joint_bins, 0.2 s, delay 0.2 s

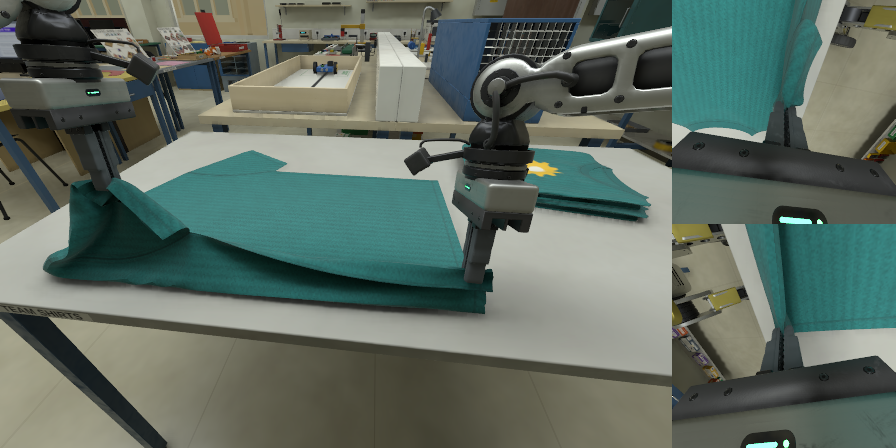R joints 124 29 -123 94 -47 86 -39, 402 -139 864, -30 0 -96, 96 -2 -30, 3. L joints 122 55 -104 82 110 -111 -63, 438 347 951, -14 0 -99, -99 2 14, 3. Torso joints 234. Base. Head 6 36. Camera 127 9 1124, 81 8 -58, 10 -100 0

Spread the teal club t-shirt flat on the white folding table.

120 122 128 112 132 138 121 8 116 111 126 98 127 129 114 9 128 128 128 128 128 128
